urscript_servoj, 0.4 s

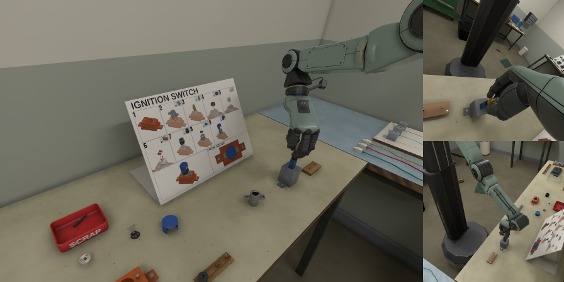R joints 18 48 24 10 -104 -163, 587 -153 128, 5 -4 -100, -81 59 -6, 13, tips 19 39 149, 31 71 150, 8 71 150, -13 48 79. Torso joints 835. Base. Camera 320 458 508, 63 -58 -52, -65 -76 7
servoj([0.3189, 0.8365, 0.4175, 0.1710, -1.8146, -2.8390])
rq_move(227)
set_thumb([0.019, 0.039, 0.149])
set_index([0.031, 0.071, 0.150])
set_middle([0.008, 0.071, 0.150])
set_ring([-0.013, 0.048, 0.079])
set_torso([0.835])
set_base([0.000, 0.000, 0.0000])

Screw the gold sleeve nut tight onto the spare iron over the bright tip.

servoj([0.3810, 0.7482, 0.5957, 0.3267, -1.8321, -2.5331])
rq_move(255)
set_thumb([0.020, 0.052, 0.145])
set_index([0.030, 0.066, 0.148])
set_middle([0.007, 0.065, 0.147])
set_ring([-0.013, 0.048, 0.075])
set_base([0.000, 0.000, -0.0001])
